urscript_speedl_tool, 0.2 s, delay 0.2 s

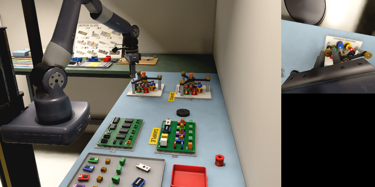R -55 423 1338, 1 100 0, -27 0 96, 25. Base. Camera 540, -1 37 93, 100 3 0

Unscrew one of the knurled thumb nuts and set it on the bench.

speedl(in_tool([-0.038, -0.105, 0.040, 0.00, 0.00, 1.97]), a=5)
rq_move(255)
set_base([0.000, 0.000, 0.00])
